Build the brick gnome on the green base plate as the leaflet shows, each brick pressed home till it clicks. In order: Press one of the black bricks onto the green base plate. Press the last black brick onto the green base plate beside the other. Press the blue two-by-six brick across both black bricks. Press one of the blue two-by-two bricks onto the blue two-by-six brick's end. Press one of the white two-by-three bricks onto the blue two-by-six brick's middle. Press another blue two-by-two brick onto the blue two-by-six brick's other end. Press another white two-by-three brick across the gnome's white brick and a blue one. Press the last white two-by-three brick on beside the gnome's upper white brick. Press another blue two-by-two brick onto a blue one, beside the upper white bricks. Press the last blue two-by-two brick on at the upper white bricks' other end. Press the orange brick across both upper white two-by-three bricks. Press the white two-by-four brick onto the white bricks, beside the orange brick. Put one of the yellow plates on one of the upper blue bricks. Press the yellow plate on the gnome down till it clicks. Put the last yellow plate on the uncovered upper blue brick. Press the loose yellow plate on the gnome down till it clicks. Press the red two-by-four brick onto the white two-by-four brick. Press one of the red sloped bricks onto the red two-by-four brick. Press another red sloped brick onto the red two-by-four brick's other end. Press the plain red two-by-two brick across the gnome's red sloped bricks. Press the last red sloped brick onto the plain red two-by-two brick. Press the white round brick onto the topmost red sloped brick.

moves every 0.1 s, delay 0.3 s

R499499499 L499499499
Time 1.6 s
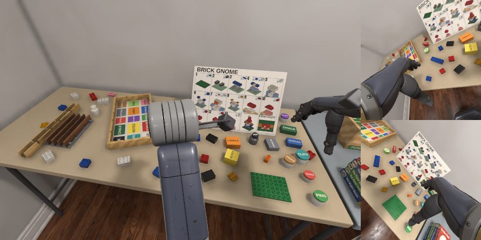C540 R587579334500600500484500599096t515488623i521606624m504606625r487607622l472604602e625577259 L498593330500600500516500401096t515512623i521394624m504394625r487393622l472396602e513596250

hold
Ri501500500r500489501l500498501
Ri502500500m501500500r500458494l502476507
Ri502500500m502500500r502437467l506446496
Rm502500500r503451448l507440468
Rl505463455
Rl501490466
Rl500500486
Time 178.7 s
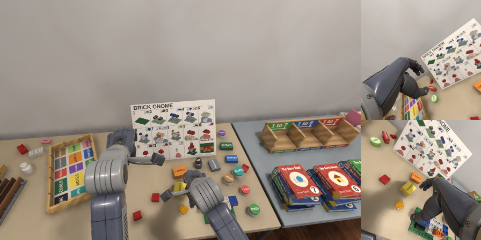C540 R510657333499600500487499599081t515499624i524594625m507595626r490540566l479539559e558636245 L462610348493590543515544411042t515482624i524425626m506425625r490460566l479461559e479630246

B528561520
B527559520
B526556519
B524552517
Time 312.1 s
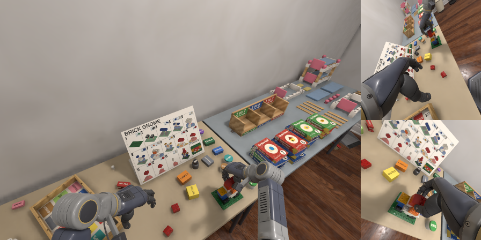C540 R557677356499600500449499586025t515525624i524565625m505565625r490543556l478541551e554635262 L470645309500600500433500426075t515498624i524408625m506408625r490459566l479460559e447636228

R500506497t502522493i498490497m500490496
R500500499499500500500t501500500i500499500m500499500
R500500500500500500500t500498500i500501500m500501500
Rt500498500i500503500m500503500
Rt499498500i500504500m500504500
R500497498t500494499i500508500m500508500r500499502l500499502 L500499500
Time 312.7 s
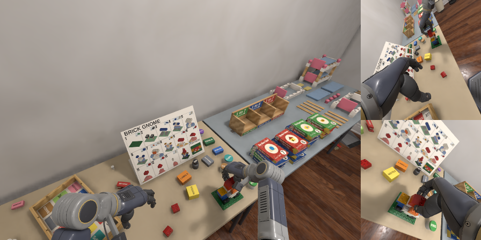C540 R556677355499600499449500586028t515523625i524566625m506566625r490543556l478541551e553635261 L470645309500600500433500426075t515498624i524408625m506408625r490459566l479460559e447636227

R500489498t500492499i500509500m500509500r500497503l500499504 L498500510
R499482499t500495500i500507500r500498506l500499503 L496500521
R496482499m501504500r500499503l501499505 L495500532
R490487497r500500502 L494500537500501500500
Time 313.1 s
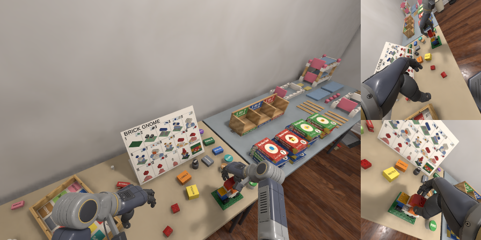C540 R557676355499600499449500586039t515518624i524573625m506572625r490542557l478541552e553635261 L470645309500600500433500426075t515499624i524408625m506408625r490459566l479460559e448636228

R479496494500501500500t500501500r500500502l501499504 L495500531
R468504491l500500502 L496499521
R458510487500501500500r500500502l500500501 L497499509
R453514486501502499500r500500502 L498499501
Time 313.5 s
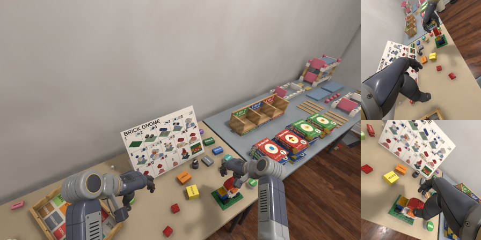C540 R553670354499600499449500586048t515515624i524578625m506578625r490540562l479539558e553635261 L467645323500600500433500426075t515498624i524408625m506408625r490459566l479460559e462634242

R452517487501503499500r500500502
R453518487500503500500r500500502
R454519488500502500500 L500500500
R454520488500502500500
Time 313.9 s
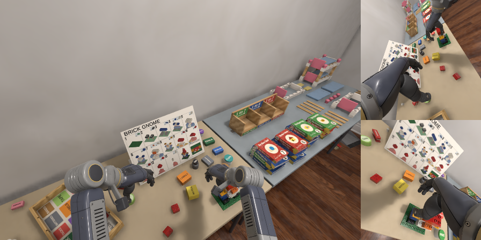C540 R535675349500600500452500588048t515515624i524578625m507578625r490540564l479539559e552636253 L466645328500600500432500426075t515498624i524408625m506408625r490459566l479460559e467632248

R454520488500503500500
R455521487501503500500
R458520488501502500500
R464519490500502500500
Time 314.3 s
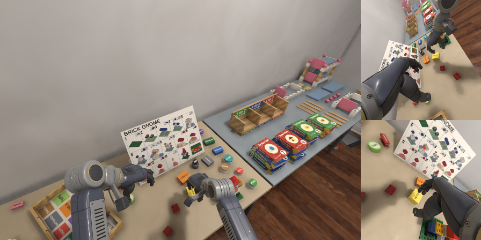C540 R515684344500600499455501589048t515515624i524578625m507578625r490540566l479539559e553636248 L466645328500600500433500426075t515498624i524408625m506408625r490459566l479460559e467632248

R475518493
R485517496
R493512498
R498506498
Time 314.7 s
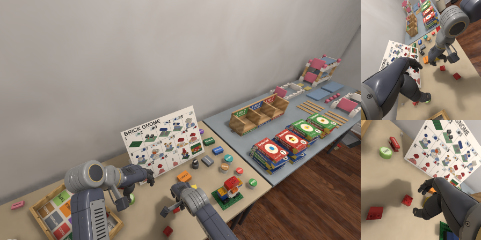C540 R498693340501600500458501591048t515515624i524578625m507578625r490540566l479539559e553636251 L466645328500600500433500426075t515498624i524408625m506408625r490459566l479460559e467632249

R501502499
R501501499
hold
hold
